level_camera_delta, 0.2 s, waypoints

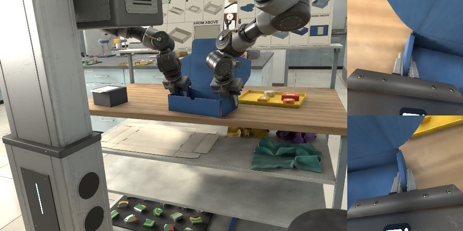R 219 301 1109, 32 83 46, 83 -2 -55, 9. L 28 304 1236, 28 84 45, 83 2 -56, 10. Base. Camera 331, -2 29 96, 100 5 0

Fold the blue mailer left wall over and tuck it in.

R501501503503501498496 L501500504505500495498 B500500500
